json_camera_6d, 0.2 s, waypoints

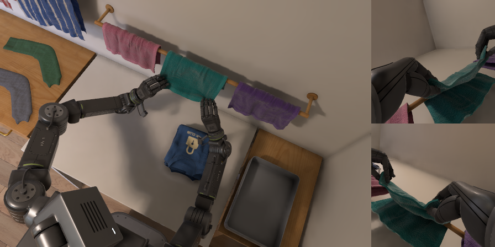R 71 -82 1063, -14 -96 23, -32 -17 -93, 0, tips 13 39 102, 15 48 105, 3 38 105, -11 39 103, -23 40 92. L -78 -154 1081, 87 -48 9, -12 -4 99, 0, tips 11 -33 105, 18 -42 106, 5 -41 106, -10 -39 103, -23 -71 92. Base. Camera 1999, 8 -42 -90
{"right": {"position": [0.071, -0.082, 1.063], "rotation": [-0.936, 0.205, 0.287, -0.323, -0.172, -0.931], "gripper": 0.000, "thumb": [0.013, 0.039, 0.102], "index": [0.015, 0.048, 0.105], "middle": [0.003, 0.038, 0.105], "ring": [-0.011, 0.039, 0.103], "little": [-0.023, 0.040, 0.092]}, "left": {"position": [-0.078, -0.154, 1.081], "rotation": [0.475, 0.875, 0.093, -0.120, -0.041, 0.992], "gripper": 0.000, "thumb": [0.011, -0.033, 0.105], "index": [0.018, -0.042, 0.106], "middle": [0.005, -0.041, 0.106], "ring": [-0.010, -0.039, 0.103], "little": [-0.023, -0.071, 0.092]}, "base": [0.000, 0.000, 0.000]}

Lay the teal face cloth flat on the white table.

{"right": {"position": [0.068, -0.079, 1.057], "rotation": [-0.949, 0.218, 0.228, -0.268, -0.177, -0.947], "gripper": 0.000, "thumb": [0.017, 0.062, 0.088], "index": [0.017, 0.033, 0.099], "middle": [0.004, 0.029, 0.100], "ring": [-0.011, 0.039, 0.103], "little": [-0.023, 0.041, 0.092]}, "left": {"position": [-0.081, -0.151, 1.075], "rotation": [0.461, 0.887, 0.030, -0.085, 0.011, 0.996], "gripper": 0.000, "thumb": [0.018, -0.069, 0.086], "index": [0.015, -0.021, 0.095], "middle": [0.004, -0.030, 0.100], "ring": [-0.010, -0.039, 0.103], "little": [-0.023, -0.071, 0.092]}, "base": [0.000, 0.000, 0.000]}
